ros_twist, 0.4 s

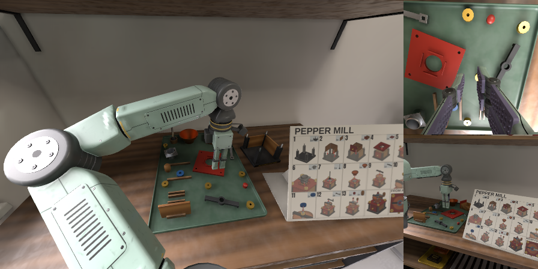R 592 -31 118, 1 0 -100, -98 -22 -1, 21. Base. Camera 244 5 471, 82 5 -57, 6 -100 0

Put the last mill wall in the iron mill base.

twist: {linear: {x: -0.208, y: 0.195, z: -0.019}, angular: {x: -0.01, y: 0.01, z: -0.06}}
gripper: {position: 0.021}
cmd_vel: {linear: {x: 0.000, y: 0.000}, angular: {z: 0.000}}
